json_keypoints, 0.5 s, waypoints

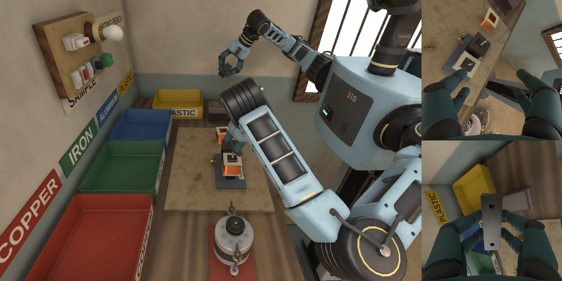R 407 -405 249, 45 -23 -86, -81 31 -50, 23, tips 18 -19 130, 19 20 131, -19 20 131, -19 -19 131. L 390 45 206, -26 -57 -78, -73 -41 54, 81, tips 19 49 131, 19 -48 131, -19 -48 131, -19 48 131. Base. Camera 535 562 564, -7 -81 -58, -100 5 4
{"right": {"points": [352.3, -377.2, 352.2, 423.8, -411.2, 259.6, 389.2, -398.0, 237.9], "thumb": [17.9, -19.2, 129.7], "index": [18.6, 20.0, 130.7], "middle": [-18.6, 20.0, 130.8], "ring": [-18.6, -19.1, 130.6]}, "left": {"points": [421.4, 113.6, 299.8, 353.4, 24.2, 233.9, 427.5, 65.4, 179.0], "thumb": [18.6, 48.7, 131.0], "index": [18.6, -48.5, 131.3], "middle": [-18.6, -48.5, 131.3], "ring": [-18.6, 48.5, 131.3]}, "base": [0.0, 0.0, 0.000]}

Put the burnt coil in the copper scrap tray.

{"right": {"points": [351.5, -376.9, 353.5, 417.3, -408.6, 257.2, 394.4, -399.9, 242.9], "thumb": [17.8, 7.0, 116.7], "index": [19.6, -21.9, 103.7], "middle": [-17.6, -22.1, 103.8], "ring": [-17.6, 21.7, 103.7]}, "left": {"points": [418.8, 3.4, 281.3, 366.7, -43.9, 171.7, 467.7, -46.8, 171.5], "thumb": [18.6, 49.5, 131.3], "index": [18.6, -49.0, 131.6], "middle": [-18.6, -49.0, 131.6], "ring": [-18.6, 49.0, 131.6]}, "base": [-0.1, 0.0, 0.000]}
